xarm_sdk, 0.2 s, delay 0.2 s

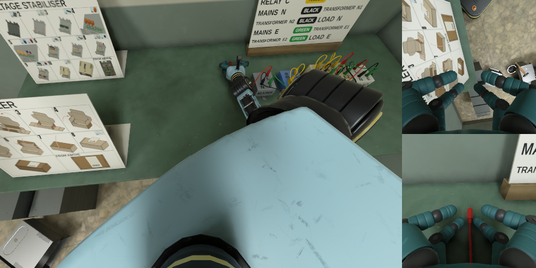R 469 -552 27, 77 -57 -28, -59 -81 1, 33, tips 19 -24 109, 19 24 109, -19 15 132, -19 -16 131. L 459 330 325, 0 0 -100, -67 74 0, 32, tips 19 24 109, 19 -24 109, -19 -17 131, -19 17 131. Base. Head -40 68. Camera 97 -37 595, 29 -25 -93, -64 -76 0
right.set_servo_cartesian([468.8, -551.9, 27.4, 178.7, -73.5, -35.1])
right.set_gripper_position(248)
right.move_thumb(18.6, -24.3, 108.9)
right.move_index(18.6, 24.5, 109.3)
right.move_middle(-18.6, 15.3, 131.6)
right.move_ring(-18.6, -15.8, 130.9)
left.set_servo_cartesian([459.4, 330.3, 325.4, 179.9, -0.2, -137.9])
left.set_gripper_position(243)
left.move_thumb(18.6, 23.9, 109.4)
left.move_index(18.6, -24.2, 109.2)
left.move_middle(-18.6, -16.8, 131.4)
left.move_ring(-18.6, 16.6, 130.9)
base.move(0.0, 0.0, 0.0)
head.move(-40.1, 67.6)

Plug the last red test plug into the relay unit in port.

right.set_servo_cartesian([469.0, -554.1, 25.9, 180.4, -73.5, -36.7])
right.set_gripper_position(247)
right.move_index(18.6, 24.5, 109.4)
right.move_middle(-18.6, 15.3, 131.7)
right.move_ring(-18.6, -15.8, 131.1)
left.set_servo_cartesian([459.5, 330.4, 325.4, 179.9, -0.2, -137.9])
left.move_thumb(18.6, 24.0, 109.5)
left.move_index(18.6, -24.4, 109.3)
left.move_middle(-18.6, -16.2, 130.9)
left.move_ring(-18.6, 16.0, 130.5)
